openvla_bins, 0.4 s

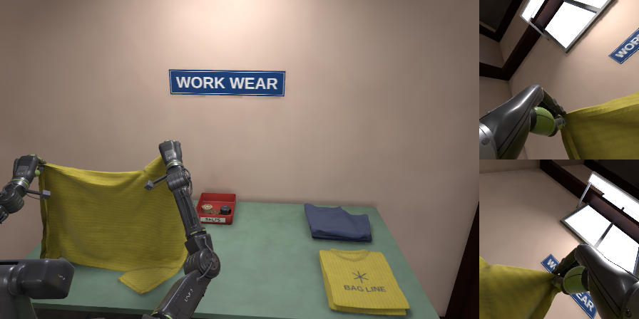R -278 -33 1363, -10 -8 99, -33 -94 -11, 0, tips 15 38 125, 22 52 126, 3 50 126, -12 47 122, -28 49 110. L -755 18 1331, -10 -8 99, -4 100 8, 0, tips 15 -36 125, 21 -52 126, 1 -50 127, -13 -47 122, -27 -49 110. Base. Camera 994, 0 -93 -37

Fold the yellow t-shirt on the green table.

129 135 111 128 128 128 0 128 128 128 128 128 128 128 128 128 128 128 128 128 128 128 129 135 112 127 128 129 0 128 128 128 128 128 128 128 128 128 128 128 128 128 128 128 146 127 128
